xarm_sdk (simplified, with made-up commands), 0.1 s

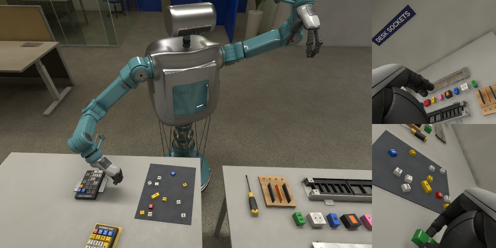R 408 -450 70, 0 0 -100, 77 64 0, 3, tips 15 33 124, 16 59 125, 7 45 63. L 397 320 530, 0 0 -100, -100 0 0, 96, tips 15 12 123, 21 -106 124, 4 -106 125. Base. Camera 939 -332 819, -69 26 -68, 35 94 0
right.set_servo_cartesian([407.6, -449.7, 70.2, 180.0, 0.0, 129.5])
right.set_gripper_position(31)
right.move_thumb(15.3, 33.2, 123.9)
right.move_index(16.5, 58.7, 125.3)
right.move_middle(6.8, 44.6, 62.7)
left.set_servo_cartesian([396.8, 319.7, 529.5, 179.8, -0.1, -89.9])
left.set_gripper_position(850)
left.move_thumb(15.1, 12.0, 123.1)
left.move_index(21.2, -105.7, 124.2)
left.move_middle(4.1, -106.2, 125.3)
base.move(0.0, 0.0, 0.0)

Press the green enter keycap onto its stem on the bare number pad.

right.set_servo_cartesian([373.6, -500.6, 69.2, 180.5, 0.0, 140.5])
right.set_gripper_position(0)
right.move_thumb(16.1, 43.4, 121.2)
right.move_index(17.7, 49.5, 122.1)
right.move_middle(6.8, 44.6, 62.6)
left.set_servo_cartesian([396.6, 319.7, 529.9, 179.8, -0.1, -89.9])
base.move(0.0, 0.1, 0.0)
